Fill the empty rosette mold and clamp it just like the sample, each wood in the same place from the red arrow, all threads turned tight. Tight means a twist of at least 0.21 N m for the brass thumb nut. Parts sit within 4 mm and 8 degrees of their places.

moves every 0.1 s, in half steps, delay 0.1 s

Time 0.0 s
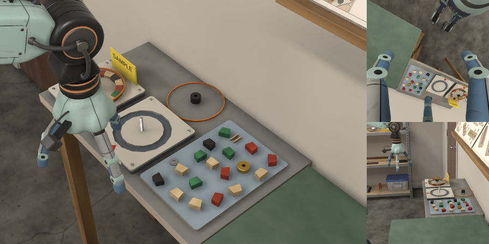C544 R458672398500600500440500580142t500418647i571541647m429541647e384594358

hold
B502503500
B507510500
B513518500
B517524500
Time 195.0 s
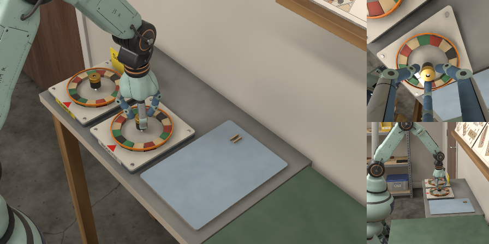C544 R470740493500600500597500477037t500473647i523513646m477513647e433613448

R500500500500386500500
R500500500500384500500
R500500500500384500500
R500500500499384499500
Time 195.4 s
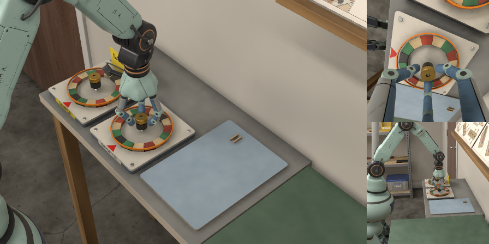C544 R470740493500600500580500559037t500473647i523513646m477513647e433613448

R500500500499386499500
R500500500500384500500
R500500500500384500500
R500500500500386500500
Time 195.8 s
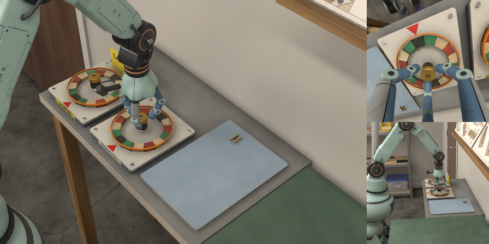C544 R470740493500600500506500600037t500473647i523513646m477513647e433613448

R500500500500386500500
R500500500500386500500
R500500500500386500500
R500500500500384500500
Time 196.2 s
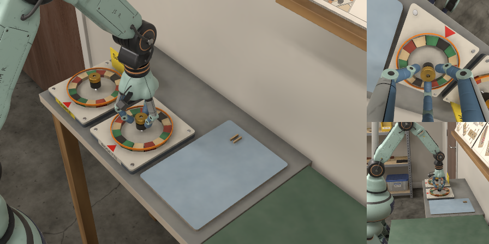C544 R470740493500600500428500570037t500473647i523513646m477513647e433613448

R500500500500388500500t500506500i496498501m505497500
R500500500500408500500
R500500500500434500500i496498500m505497500
R500500500501466499500t500503499i497498499m503498499
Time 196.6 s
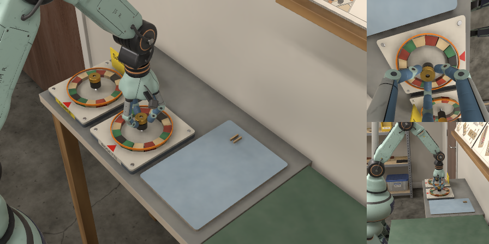C544 R470740493499600500400499502029t500478647i520511647m480511647e433613448

R500500500501488499500t500506497i493496496m508496496
hold
hold
R500498500500524500500t500507497i492494496m510496496
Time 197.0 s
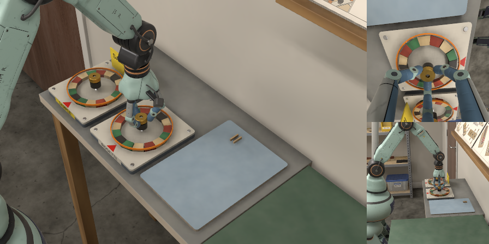C544 R470740493500600500400500492026t500479646i518511646m481510646e433613448

R500498500500550500500t500510496i488492494m513493494
R500498500500576500500t500511495i487492493m514492493
R500498500499598501500i486493493m513491493
R500498500499608501500t500511495i484492492m514490492
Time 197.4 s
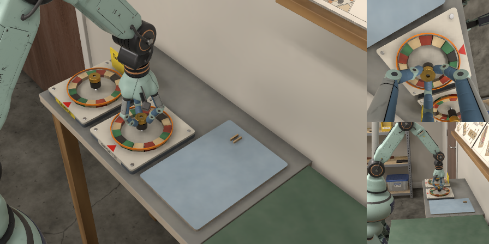C544 R470740494500600500407500536025t500480646i519510646m483511646e433613448

R500498500500610500500t500513494i483491491m515489491
R499498499500610500500i482491491m516489491
R500498500500608500500
R501498499500608500500m516489491
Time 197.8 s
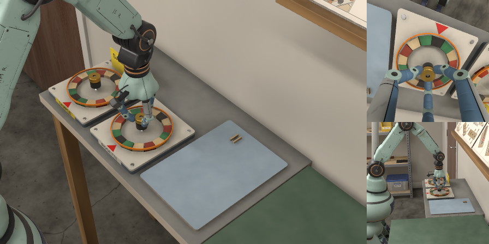C544 R470740494500600500463500593025t500480646i518510646m483511646e433613448

R501498499500610500500
R500498500500610500500
R500498500500610500500
R500498500500608500500
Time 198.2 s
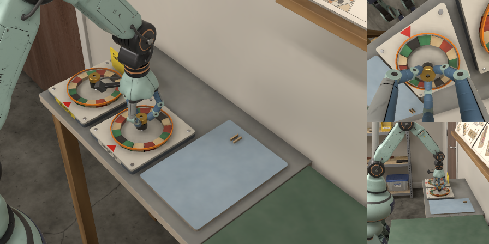C544 R470740494500600500543500590025t500480646i518510646m483511646e433613449

R499498499500610500500m515487491
R499498499500610500500
R500498500500610500500
R500498500500610500500i480495491m512485491
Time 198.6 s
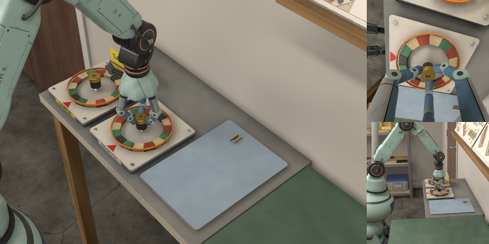C544 R470740493500600499595500530025t500480646i520507646m485513646e433613449

R499498501501608499500m510483492
R500498503501588499500i477499491m508481492
R501498501500564500500i477500490m508480491
R501498501500536500500i476501490m507479491
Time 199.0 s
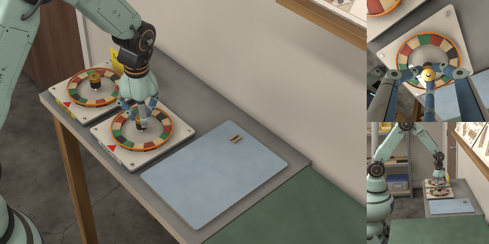C544 R469740493500600499593500462025t500480646i521505646m486513645e433613448

Rt501513494i475502490m510486492
hold
hold
R501498499500514500500t501514494i477503491
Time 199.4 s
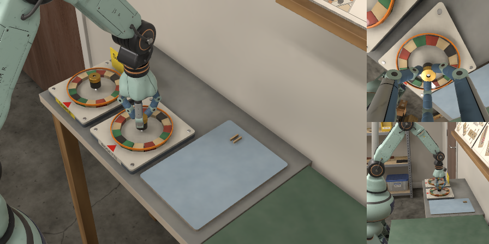C544 R469740494500600499588500453024t500480646i520506646m482509645e433613449

R501498499500528500500
R501500499500528500500t501513494m513485491
R503500497500522500500
R501498496500514500500t501513494i477505491m512482491
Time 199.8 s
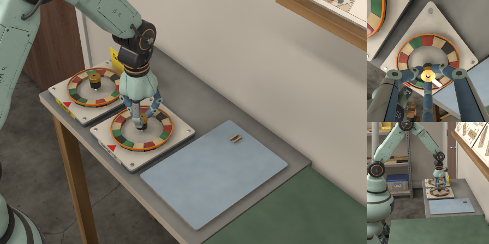C544 R470740494500600499580500439024t500481646i519505645m482511646e433613449

hold
R500500497
Rt501513494m512481490
Rt501510495i483501493m512489493
R501500496500498500500t500503498i494501498m503495498
R501500496500494500500t500499500i501501500m499500500
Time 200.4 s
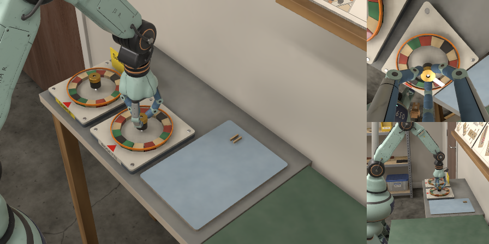C544 R470740494500600500577500437024t500481646i519505645m483512646e433613449

R500498497500490500500t500497500i502502500m497501500
R500498497500490500500t500496500i503504500m495502500
R501498499500494500500t500489500i508509500m490505500
R500496500t500492501i506509501m494502501
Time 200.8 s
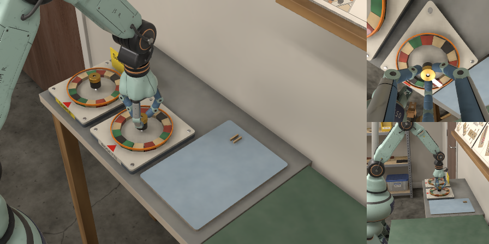C544 R470740493500600500581500441030t500477646i522506646m480513646e433613448

R500486500t500484501i513512501m486507501
R500474500t500487500i511509500m488506500
R497458497i508506500m490505500
R493442493i504503500
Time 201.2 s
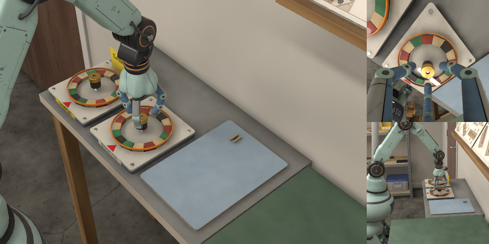C544 R470737493500600500581500442060t500461647i533518647m468519647e432611447

R487430485m498501500
R479428476
R472434469
R469444463
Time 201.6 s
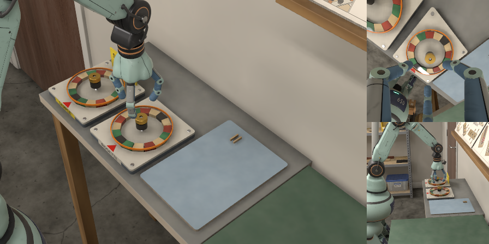C544 R467722490500600500581500442069t500457646i537521646m463521646e425604438

R472460466
R477476475
R487488485
R494494492
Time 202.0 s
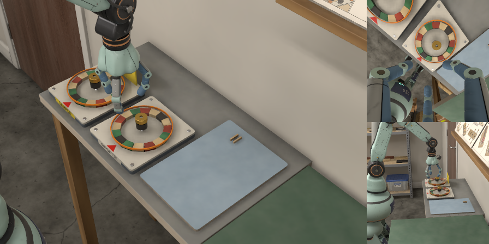C544 R461713483500600500581500442070t500457646i537521646m463521646e417599429

hold
hold
hold
hold
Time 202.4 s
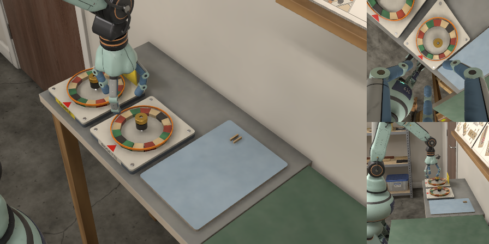C544 R460712482500600500581500442070t500457646i537521646m463521646e416599428

hold
hold
hold
hold
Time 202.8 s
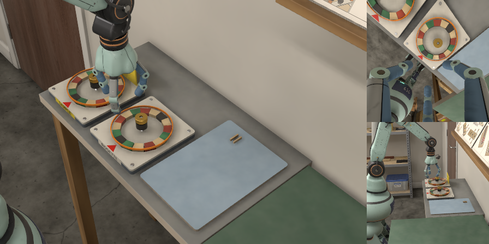C544 R460712482500600500581500442070t500457646i537521646m463521646e416599428

hold
hold
hold
hold
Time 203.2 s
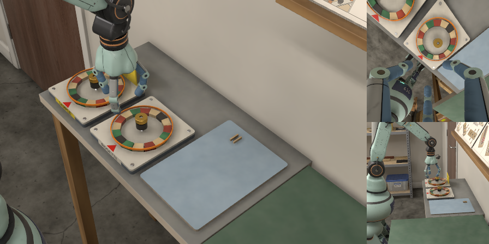C544 R460712482500600500581500442070t500457646i537521646m463521646e416599428

done
